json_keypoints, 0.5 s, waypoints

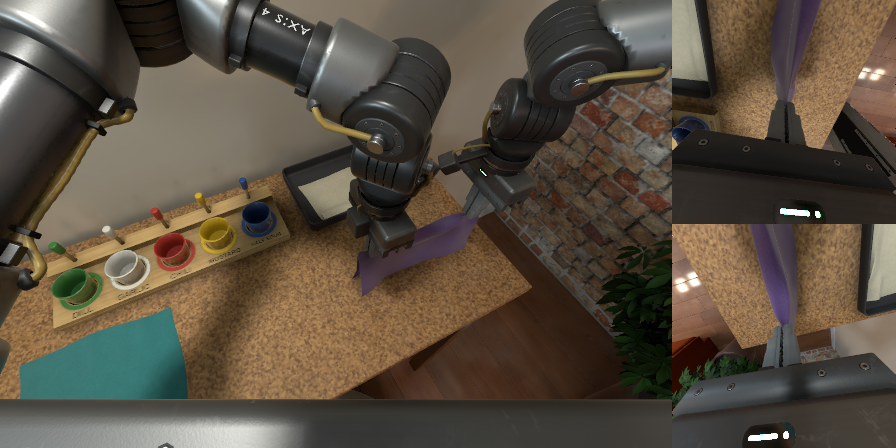R 464 -241 975, 0 0 -100, 92 40 0, 2. L 388 -62 974, 1 0 -100, -92 -40 0, 2. Base. Head 0 56. Camera 121 0 1440, 56 0 -83, 0 -100 0
{"right": {"points": [463.9, -241.2, 1095.3, 454.5, -245.6, 975.3, 474.4, -236.9, 975.4]}, "left": {"points": [387.8, -61.8, 1094.0, 378.4, -66.6, 973.9, 398.6, -57.9, 974.0]}, "base": [0.0, 0.0, 0.000], "head": [0.001, 0.978]}

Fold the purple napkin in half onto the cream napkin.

{"right": {"points": [477.6, -234.1, 1139.3, 467.8, -239.1, 1019.2, 488.5, -230.1, 1019.3]}, "left": {"points": [402.0, -55.1, 1138.1, 391.1, -60.0, 1018.1, 413.2, -50.5, 1018.1]}, "head": [0.002, 0.978]}
